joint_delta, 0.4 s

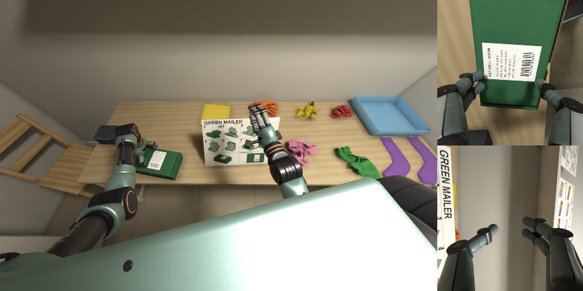R joints -32 7 140 1 -16 -1, 471 -233 450, 100 7 3, -4 10 99, 39, tips 0 -29 145, 12 28 146, -12 27 146. L joints 31 4 56 4 -85 -26, 584 268 118, 4 -2 -100, -91 40 -4, 88, tips 0 53 146, 12 -52 147, -12 -52 147. Torso joints 891. Base. Camera 120 -16 858, 51 -12 -85, -23 -97 0

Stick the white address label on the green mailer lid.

R500500499500500501500i500500500m500500500 L479516645515376505504t500501500i500498500m500498500 B500500500
